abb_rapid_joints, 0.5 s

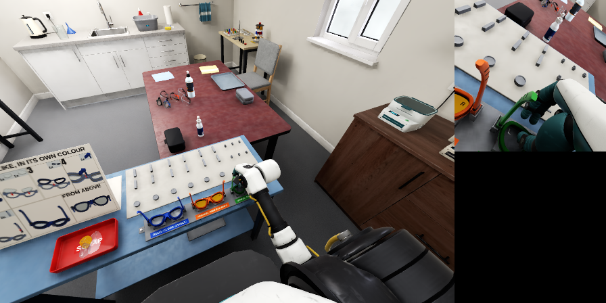R joints -2 11 111 17 -71 5, 433 -246 50, 0 14 -99, 100 4 0, 17, tips 15 31 124, 24 63 125, 6 63 125, -10 40 66, -22 40 59. Torso joints 462. Base. Head -23 47. Camera 63 -35 714, 63 -26 -73, -39 -92 0
MoveAbsJ [-2.1,10.9,111.1,16.9,-71.2,4.8], vmax, fine, tool0;
g_MoveTo 17.3;
Set_thumb [15.4,30.6,124.0];
Set_index [24.0,62.8,125.4];
Set_middle [6.2,63.1,125.4];
Set_ring [-9.8,39.8,66.3];
Set_little [-21.7,39.7,58.9];
Set_torso [462.4];
Set_base [0.0,0.0,0.0];
Set_head [-22.9,47.1];

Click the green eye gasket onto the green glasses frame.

MoveAbsJ [-4.1,11.8,111.1,18.9,-66.9,6.6], vmax, fine, tool0;
g_MoveTo 17.8;
Set_thumb [15.3,30.9,124.2];
Set_index [24.0,62.9,125.4];
Set_middle [6.2,63.0,125.4];
Set_little [-21.4,38.9,59.4];
